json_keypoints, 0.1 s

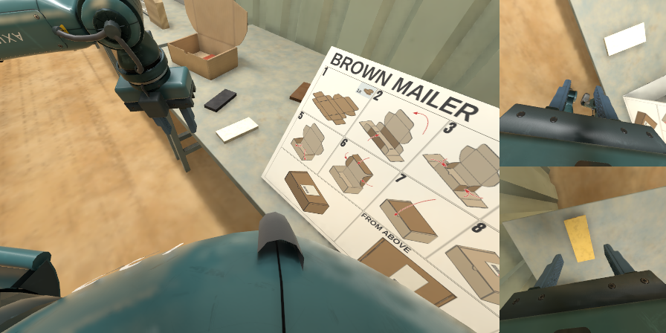R 421 -670 942, 0 1 -100, -72 70 0, 76. L 416 189 982, 20 -4 -98, 12 -99 7, 44. Base. Head 6 51. Camera 105 8 1256, 62 7 -78, 11 -99 0
{"right": {"points": [420.5, -670.8, 1062.3, 455.3, -703.5, 942.1, 386.0, -636.4, 942.5]}, "left": {"points": [392.1, 194.3, 1099.7, 419.7, 157.3, 984.4, 411.7, 220.5, 980.0]}, "base": [0.0, 0.0, 0.000], "head": [0.107, 0.891]}

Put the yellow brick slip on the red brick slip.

{"right": {"points": [422.6, -673.4, 1042.3, 457.6, -706.2, 922.2, 388.2, -639.2, 922.4]}, "left": {"points": [392.1, 194.3, 1099.7, 419.7, 157.3, 984.4, 411.7, 220.5, 979.9]}, "base": [0.1, -0.1, 0.000], "head": [0.107, 0.890]}
